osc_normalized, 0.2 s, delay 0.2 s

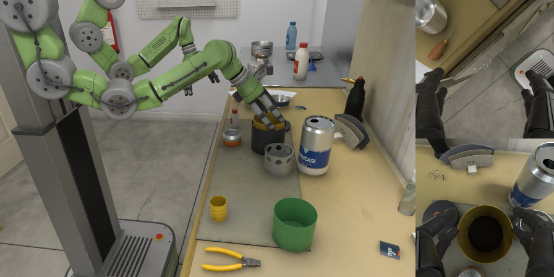R 657 -2 126, 63 11 -77, 16 -99 0, 90, tips 18 -53 147, 18 53 147, -18 55 146, -18 -54 146. L 369 337 88, 31 -12 -94, -67 -73 -12, 126, tips 18 74 147, 18 -74 147, -18 -74 147, -18 74 147. Base. Camera 608 -850 531, -16 85 -50, 99 16 -4

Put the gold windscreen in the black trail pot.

[0.000, -0.005, -0.002, 0.000, 0.000, 0.000, -0.75, 0.000, 0.000, 0.000, 0.000, 0.000, 0.000, 0.000, 0.017, -0.005, 0.000, -0.021, -0.005, 0.000, 0.000, 0.000, 0.000, 0.000, 0.000, -1.00, 0.000, 0.000, 0.000, 0.000, 0.000, 0.000, 0.000, 0.000, 0.000, 0.000, 0.000, 0.000, 0.000, 0.000, 0.000]
